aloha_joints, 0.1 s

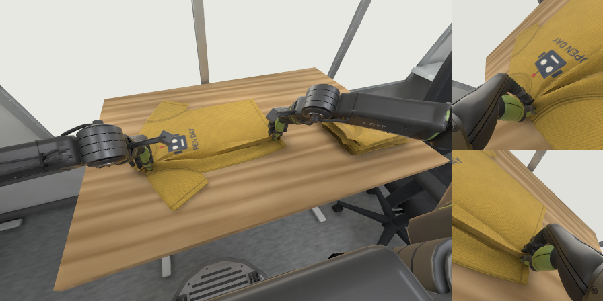R joints 94 72 -97 121 -121 62 -124, 469 -286 20, 1 0 -100, 100 4 1, 0, tips 15 39 125, 21 53 126, 4 50 125, -13 47 121, -27 49 109. L joints 91 43 -94 125 51 -84 87, 452 123 19, 0 1 -100, -100 -3 0, 0, tips 16 -37 126, 21 -52 126, 7 -52 126, -13 -47 122, -28 -49 109. Torso joints 252. Base. Head -15 49. Camera 97 -21 437, 63 -17 -76, -25 -97 0
[1.588, 0.750, -1.648, 2.181, 0.895, -1.461, 1.511, 0.00, 0.016, -0.037, 0.126, 0.021, -0.052, 0.126, 0.007, -0.052, 0.126, -0.013, -0.047, 0.122, -0.028, -0.049, 0.109, 1.640, 1.251, -1.702, 2.118, -2.115, 1.090, -2.163, 0.00, 0.015, 0.039, 0.125, 0.021, 0.053, 0.126, 0.004, 0.050, 0.125, -0.013, 0.047, 0.121, -0.027, 0.049, 0.109, 0.252, 0.000, 0.000, 0.000, -0.256, 0.858]

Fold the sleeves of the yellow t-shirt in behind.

[1.615, 0.756, -1.625, 2.197, 0.912, -1.487, 1.509, 0.00, 0.021, -0.078, 0.104, 0.019, -0.029, 0.115, 0.005, -0.040, 0.119, -0.012, -0.048, 0.122, -0.028, -0.050, 0.109, 1.666, 1.261, -1.678, 2.129, -2.096, 1.116, -2.178, 0.00, 0.020, 0.079, 0.104, 0.019, 0.029, 0.115, 0.005, 0.041, 0.120, -0.012, 0.047, 0.121, -0.027, 0.050, 0.109, 0.252, 0.000, 0.000, 0.000, -0.256, 0.858]
